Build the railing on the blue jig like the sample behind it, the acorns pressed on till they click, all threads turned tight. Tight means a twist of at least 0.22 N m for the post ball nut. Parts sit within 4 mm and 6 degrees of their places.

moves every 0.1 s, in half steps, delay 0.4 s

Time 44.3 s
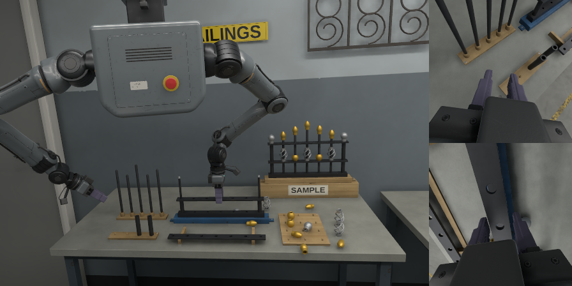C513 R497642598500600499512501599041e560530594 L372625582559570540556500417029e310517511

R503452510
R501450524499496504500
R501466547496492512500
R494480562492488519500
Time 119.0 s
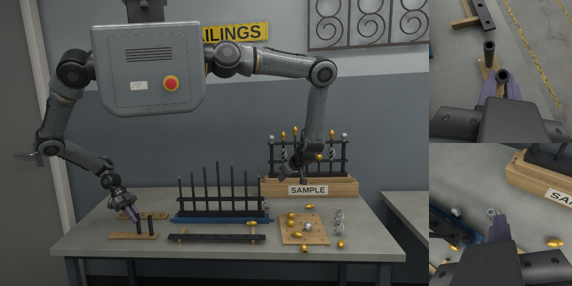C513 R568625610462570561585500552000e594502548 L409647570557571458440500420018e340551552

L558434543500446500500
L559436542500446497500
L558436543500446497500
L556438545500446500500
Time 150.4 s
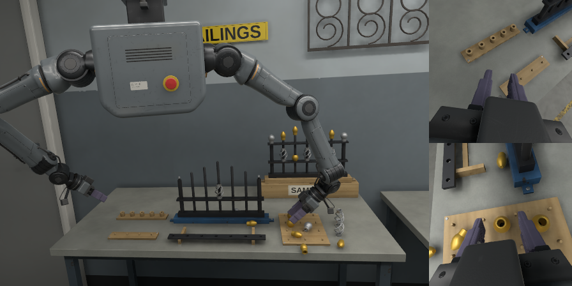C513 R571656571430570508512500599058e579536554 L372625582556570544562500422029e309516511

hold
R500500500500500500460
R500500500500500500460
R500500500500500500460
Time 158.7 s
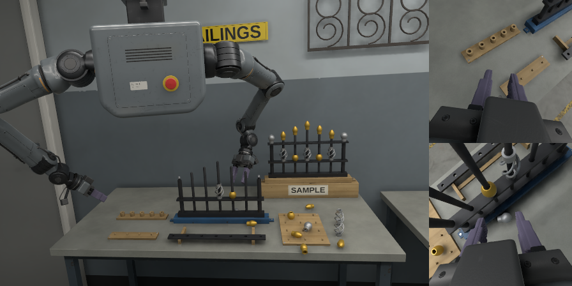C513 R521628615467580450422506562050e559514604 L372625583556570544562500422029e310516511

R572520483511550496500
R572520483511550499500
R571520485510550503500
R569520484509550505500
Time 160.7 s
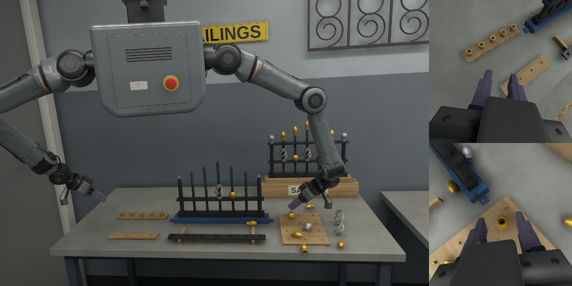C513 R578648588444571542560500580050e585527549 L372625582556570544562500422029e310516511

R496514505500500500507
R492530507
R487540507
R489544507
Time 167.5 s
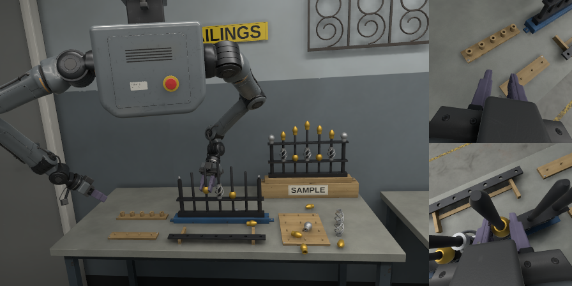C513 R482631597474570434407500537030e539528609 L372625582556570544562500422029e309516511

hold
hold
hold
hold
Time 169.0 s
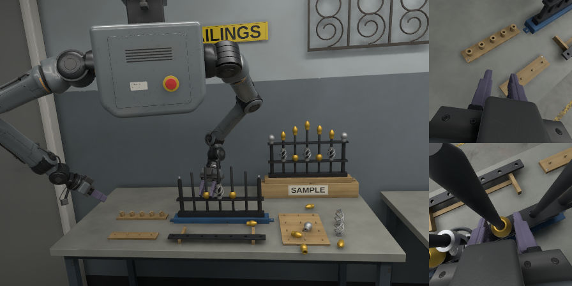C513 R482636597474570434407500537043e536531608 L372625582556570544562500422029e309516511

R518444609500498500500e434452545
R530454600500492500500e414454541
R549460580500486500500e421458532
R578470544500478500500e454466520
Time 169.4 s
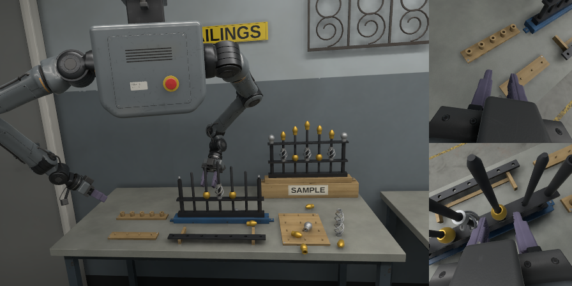C513 R485626609473571434407499537043e537525611 L372625582556570544562500422029e309516511

R607480506500470500500e496470512
R624490476498464499500
R629496457498462499500
R625500449500462500500
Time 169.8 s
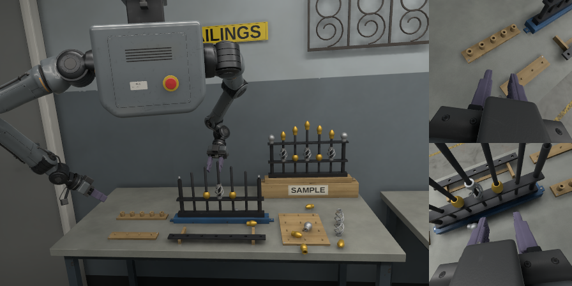C513 R494616629478571433405499530043e522515619 L372625583556570544562500422029e310516511

R624500447501462498500
R622500449501462498500
R622500449500462500500
R622500449498462499500
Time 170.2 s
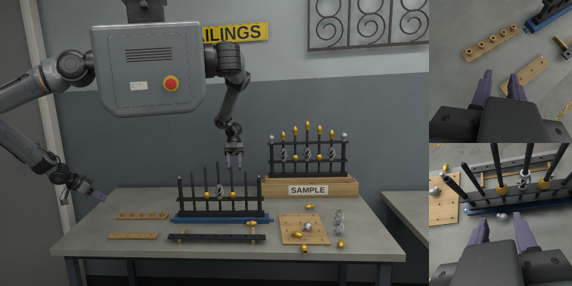C513 R520614623497570429400499504043e526508621 L372625582556570544562500422029e310516511

R624500450498460499500
R623500452500460500500
R621500453501462498500
R621500453501462498500
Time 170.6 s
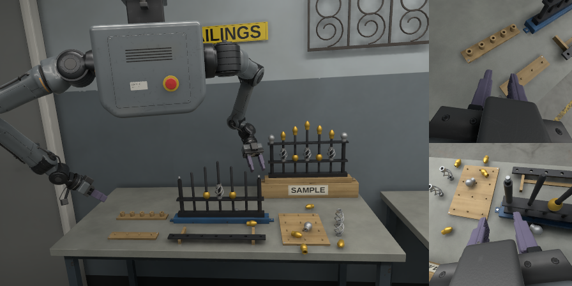C513 R547614612517571431403499475043e540502618 L372625582556570544562500422029e309516511

R621500453500462500500
R620500452500462500500e580498431
R619504449501462498500e582506419
R612514443501462498500e578510409
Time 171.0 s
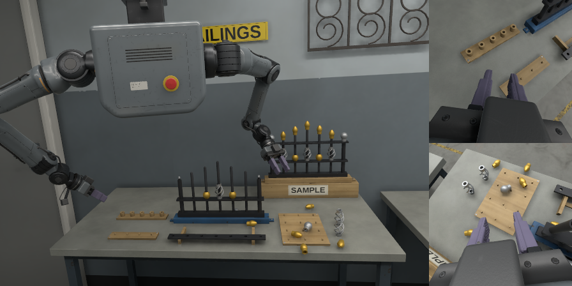C513 R574614601537571440415500448043e556500610 L372625582556570544562500422029e309516511

R599528433500462500500e569516404
R578546421500462500500e555526405
R551564413501462498500e537530422
R524576409501470498500e519540441
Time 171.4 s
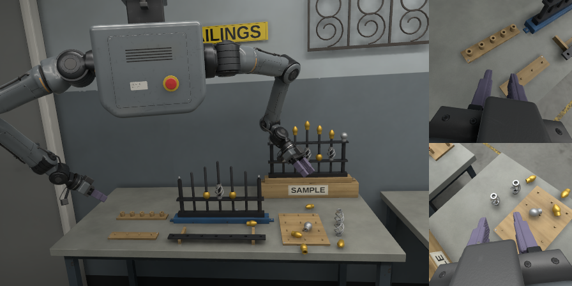C513 R598614592551571451430500428043e573500596 L372625582556570544562500422029e309516511

R503586410502480501500e503552461
R494588414502488501500e490560477
R493586423e480566489
R496572443
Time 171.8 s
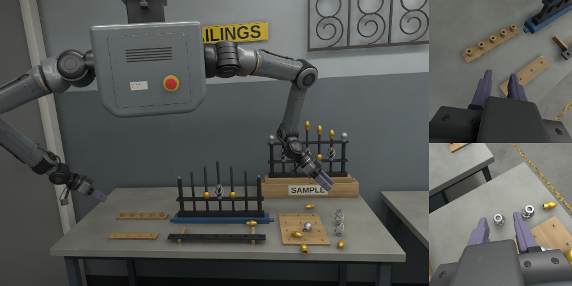C513 R616626572564570468456500410043e585505576 L372625582556570544562500422029e309516511

R504552472
R506530492
hold
hold
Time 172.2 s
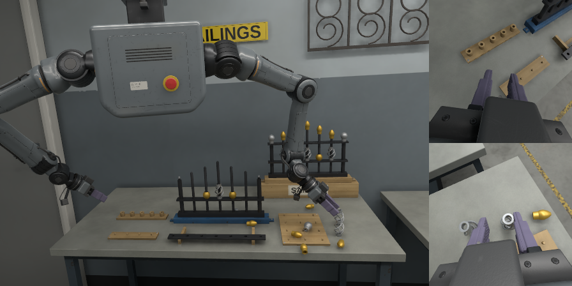C513 R615645554566570474463500407043e583519571 L372625582556570544562500422029e310516511

hold
hold
R504514498500500500518
R510530497
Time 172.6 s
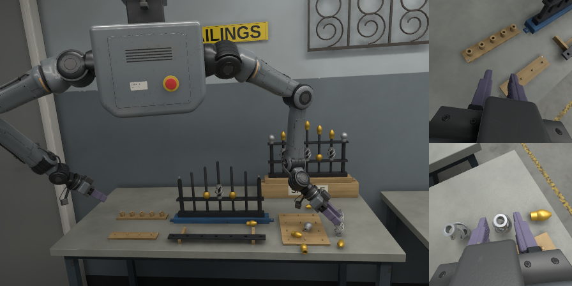C513 R616650552566571474463500407043e580525571 L372625582556570544562500422029e309516511

R510540497
R511540496
R508534496
R505524497
R503512500
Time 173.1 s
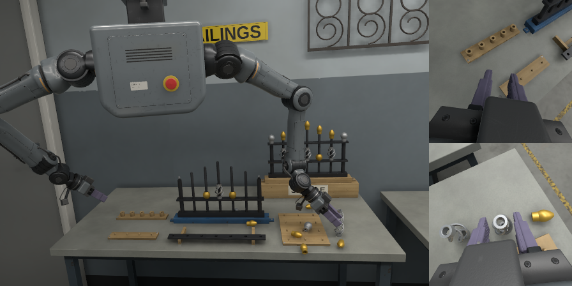C513 R617653552566571474463500407043e578528571 L372625582556570544562500422029e309516511

hold
R500500500
hold
R499500502500500500460
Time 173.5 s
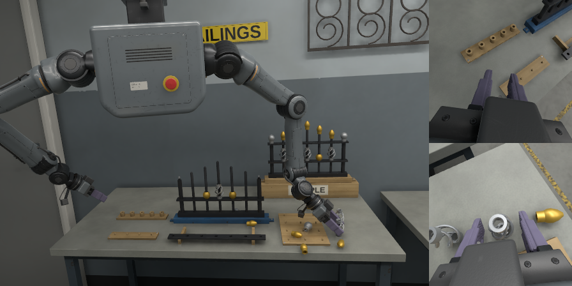C513 R619661551566571474463500407061e573535571 L372625582556570544562500422029e309516511

R500500500500500500460
R500500500500500500460
hold
hold
R500500500500500500460
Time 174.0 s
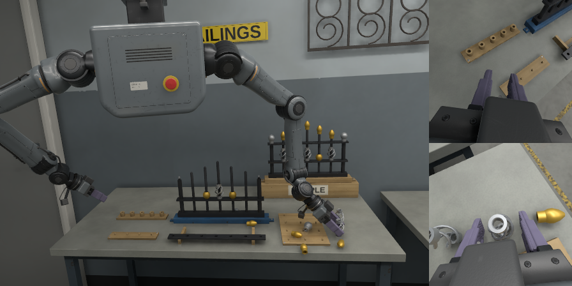C513 R619661551566571474463500407061e573536571 L372625582556570544562500422029e309516511

R500500500500500500461
hold
R500498500
R500486500
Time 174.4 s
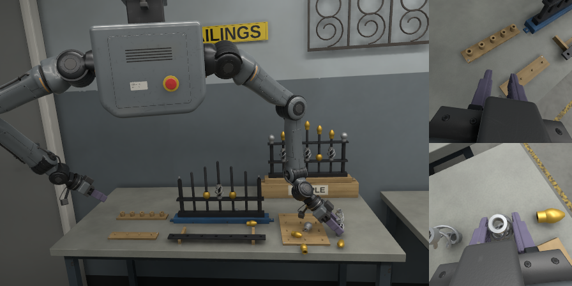C513 R619661551566571474463500407036e573536571 L372625582556570544562500422029e309516511

R499472502
R488456506500502500500
R468446511500506500500
R442438515500520500500
R420436521500534500500
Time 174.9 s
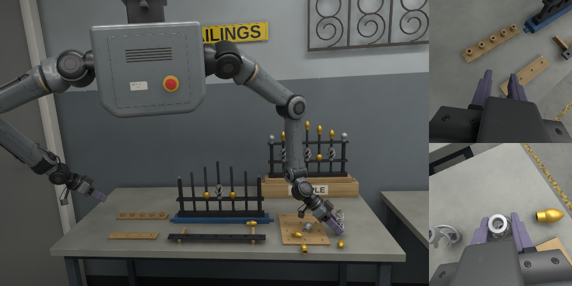C513 R619661551566571474463500407035e574534571 L372625582556570544562500422029e309516511

R410436526498542499500
R408440526498546499500
R406442525498548499500
R406442525498548499500e493482528
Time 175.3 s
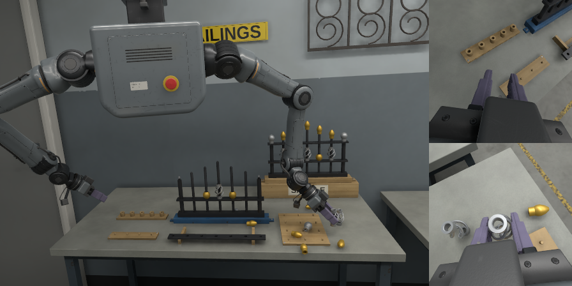C513 R612649553564571470457500410035e580524572 L372625582556570544562500422029e309516511

R403442525498548499500e491476534
R403442525497548500500e491470537
R403442525499550502500e491466537
R404440528500550500500e493460535
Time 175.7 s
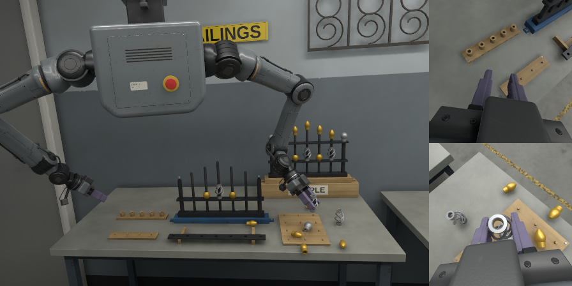C513 R594637558553571453433500426035e581519575 L372625582556570544562500422029e309516511

R402440530498548499500e492458532
R402442530497548500500e494460526
R402442530499550502500e501468511
R403442533499550502500e506468502
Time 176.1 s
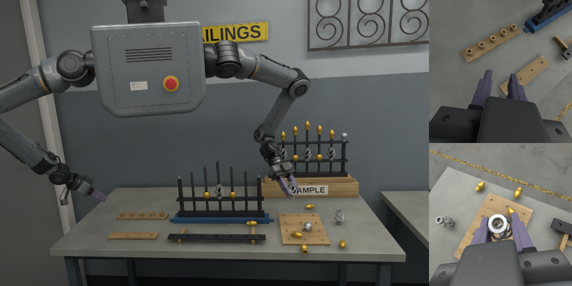C513 R571622564530571436409500458035e580512582 L372625582556570544562500422029e310516511

R403442535499548502500e505470504
R406444541499546502500e506476499
R419450548499542502500
R436460551500534500500
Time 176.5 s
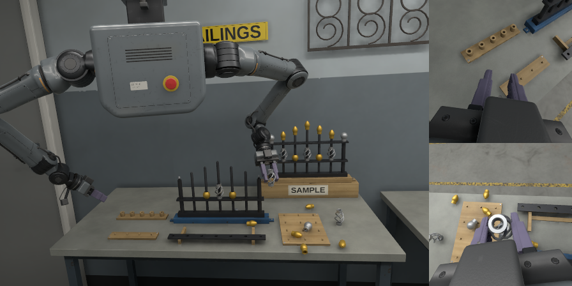C513 R550609571506571430400500493035e579504587 L372625583556570544562500422029e310516511

R464478558500522500500
R490496558499512502500e482494526
R500512541499506502500e479494529
R502518520e485498519
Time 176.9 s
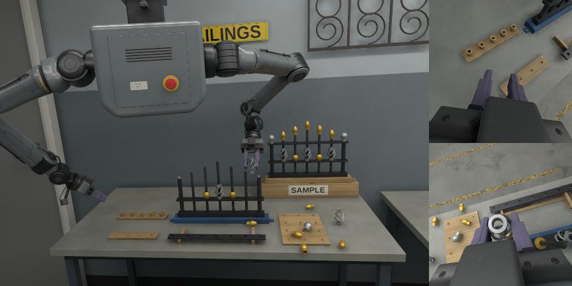C513 R530597579482571432403500526035e580499587 L372625582556570544562500422029e310516511

R501514506
hold
hold
hold
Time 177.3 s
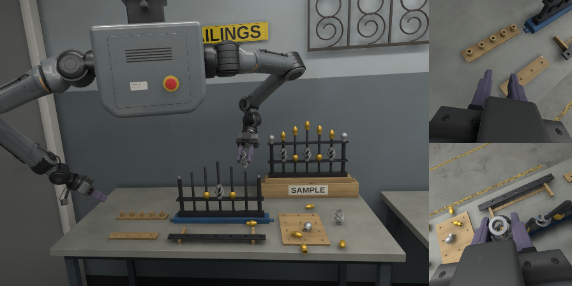C513 R526595590474570434407500537035e577497592 L372625582556570544562500422029e309516511

R503506502
R505514504
R503518502501500498500
R502520501503500500500
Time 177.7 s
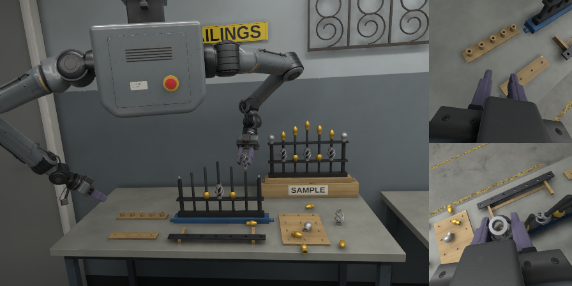C513 R526598591474571434407500537035e576498593 L372625582556570544562500422029e310516511

R500524500
R498530499
R497550498
R497572495
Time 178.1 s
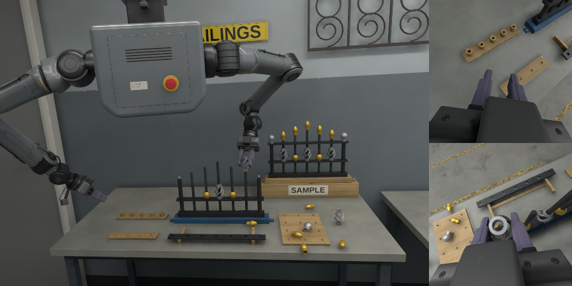C513 R527601592474571435407500537035e575499594 L372625582556570544562500422029e310516511

R498588496
R498592499
R500578500
R500558500
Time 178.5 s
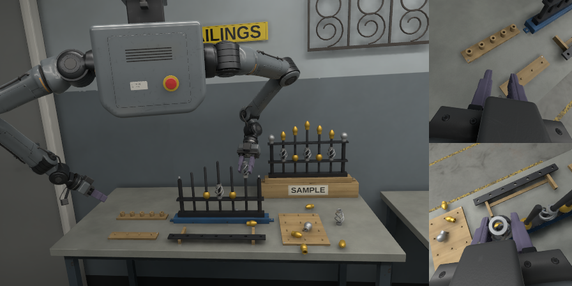C513 R526610592474571435407500537035e573503595 L372625582556570544562500422029e310516511

R502538501
R502522501
R500510500
hold
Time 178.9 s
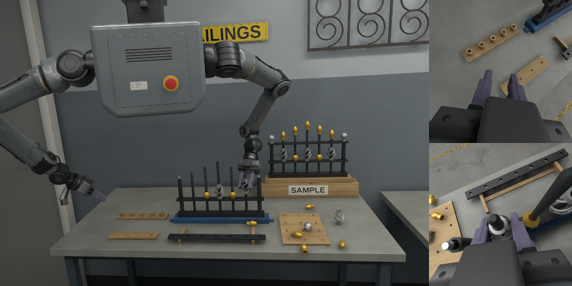C513 R526628591474571435407500537035e565514600 L372625582556570544562500422029e310516511

hold
R499500502500500500523
hold
hold
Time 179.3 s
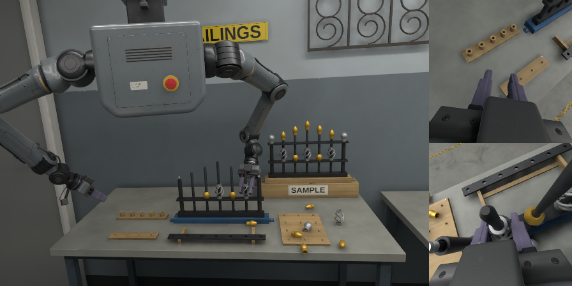C513 R526632591474571435407500537035e562518600 L372625582556570544562500422029e310516511

R500500500
hold
hold
R503492505
R506478515
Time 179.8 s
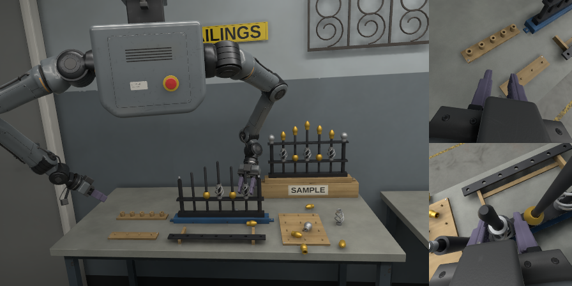C513 R526632591474571435407500537043e561518600 L372625582556570544562500422029e310516511

R513464536502498501500e501470511
R518454561504494501500e491464524
R523464574508486499500e478470528
R525486571514478501500e469478532
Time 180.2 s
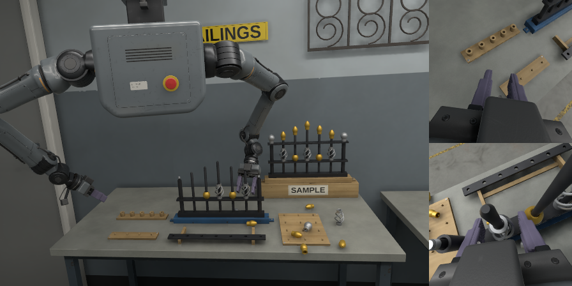C513 R527631592474571435407500537058e562518600 L372625582556570544562500422029e310516511

R539504551518470504500e481490518
R565516521519462502500e508500493
R583522492520456501500e533502475
R587524474520454501500e545492466
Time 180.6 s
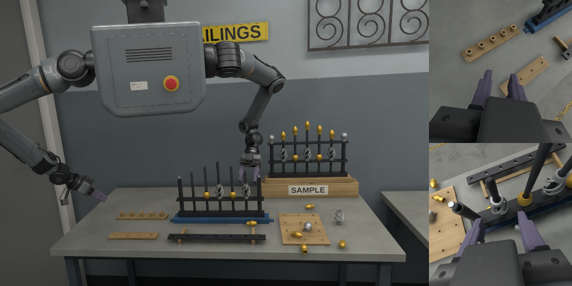C513 R531623605478575437405497530058e560511605 L372625583556570544562500422029e310516511

R585522470518454499500e546494465
R583522466515452497500e544496461
R584520462512450494500e543500455
R584520462509450495500e540504456
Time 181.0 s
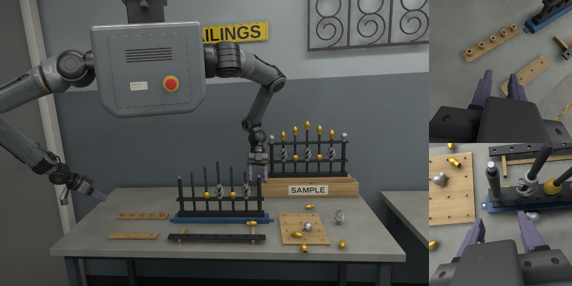C513 R545627608494583444400493500058e561510604 L372625582556570544562500422029e309516511

R583520463508452493500e535504459
R581520465506450492500e533508455
R583518463503450490500
R583518463499452489500
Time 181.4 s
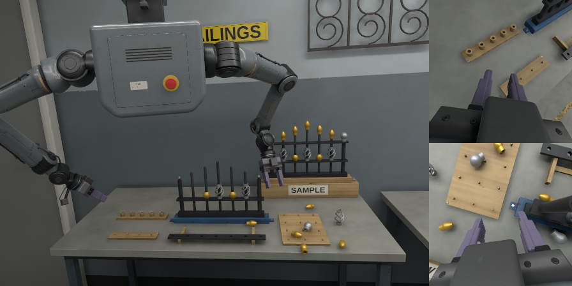C513 R562631602513588454406496467058e570509596 L372625582556570544562500422029e310516511

R583518463497452488500e519510467
R583516463496452486500e519514464
R582516461492452484500e515512468
R583516463491452483500e510514475
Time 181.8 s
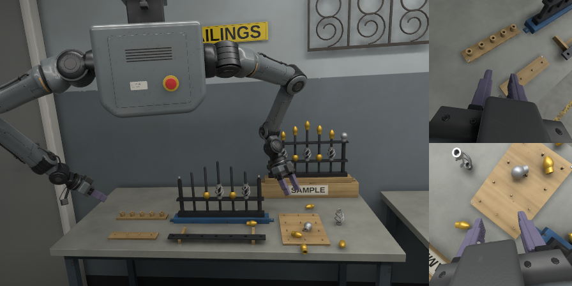C513 R582636593535588468427504431058e578510587 L372625582556570544562500422029e310516511

R583518463488454480500e506518477
R584518462485458480500e502524478
R580522464487466484500e501526476
R573528466493478489500e498526480
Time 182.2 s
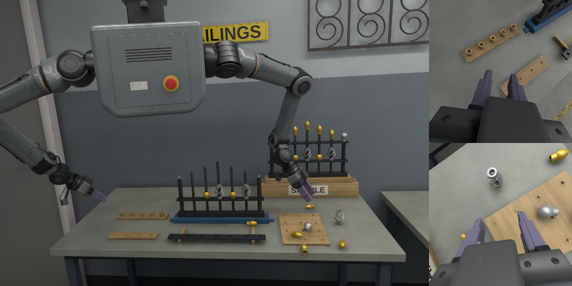C513 R601640585555581480458506410058e581512580 L372625582556570544562500422029e310516511

R554530474497490495500e492528491
R529530490
R510524497
hold
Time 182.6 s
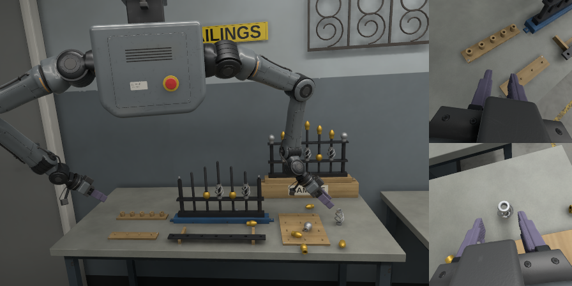C513 R619644577569572490485500401058e582517575 L372625582556570544562500422029e309516511

R501502498
hold
hold
R503514500500498500504
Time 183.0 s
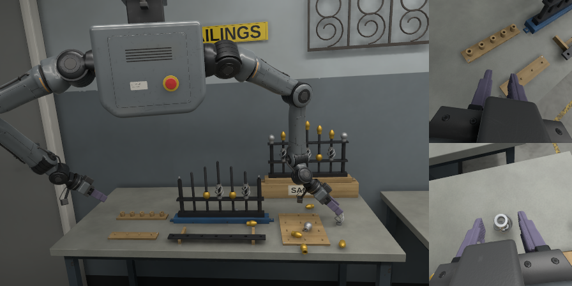C513 R624650574570571491488500401058e579523574 L372625582556570544562500422029e310516511

R507528501
R508540499500500500500
R511542499
R510534497
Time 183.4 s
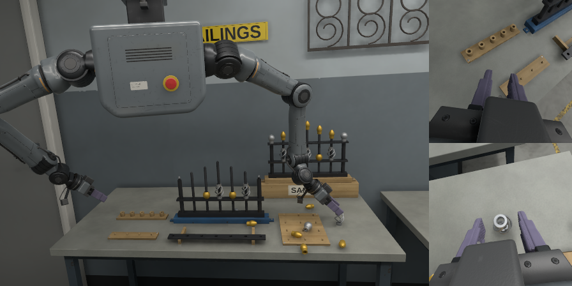C513 R625650574570571491488500401058e579523574 L372625582556570544562500422029e310516511

R507524498
R504512501
hold
hold
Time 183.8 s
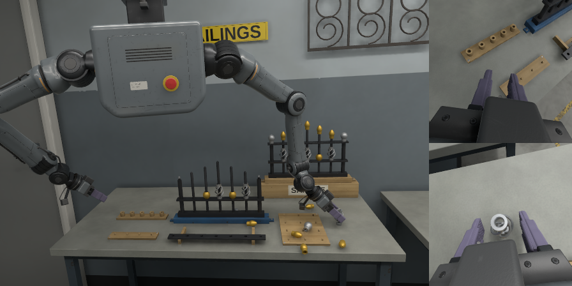C513 R627659574570571492488500401062e574532574 L372625582556570544562500422029e310516511

hold
R500500500500500500460
R500500500500500500460
R500500500500500500460
hold
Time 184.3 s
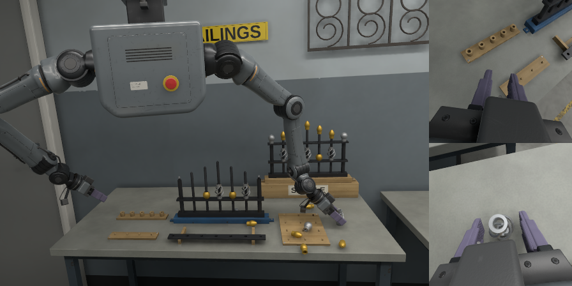C513 R628661574570571492488500401062e572535574 L372625582556570544562500422029e310516511

R500500500500500500460
R500500500500500500460
R500498500500500500490
R500486500500500500490
R500472503500500500490
R507464521
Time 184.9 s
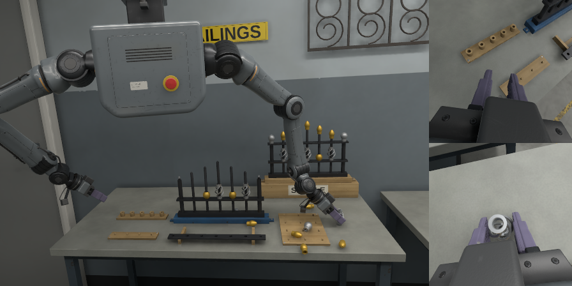C513 R628661574570571492488500401040e572535574 L372625582556570544562500422029e310516511

R506464543
R509474579
R509486607
R487488612500506500500
